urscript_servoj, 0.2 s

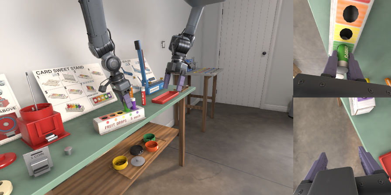R joints 21 10 -97 104 -30 -71 62, 111 136 994, 13 31 -94, 93 -38 0, 78. L joints 52 59 -107 98 -39 -9 8, 282 289 934, -11 -25 -96, 92 -38 0, 24. Torso joints 702. Base. Camera -160 842 1176, 49 -82 -29, -87 -50 -6
servoj([0.3655, 0.1721, -1.6933, 1.8070, -0.5215, -1.2469, 1.0875]) # right
rq_move(43) # right
servoj([0.9033, 1.0238, -1.8703, 1.7106, -0.6768, -0.1572, 0.1406]) # left
rq_move(189) # left
set_torso([0.702])
set_base([0.000, 0.000, 0.0000])

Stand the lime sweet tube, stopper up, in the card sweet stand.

servoj([0.3661, 0.1717, -1.6938, 1.8065, -0.5209, -1.2460, 1.0874]) # right
servoj([0.8920, 1.0130, -1.8714, 1.6910, -0.6635, -0.1556, 0.1327]) # left
rq_move(203) # left
set_base([0.000, 0.000, 0.0001])
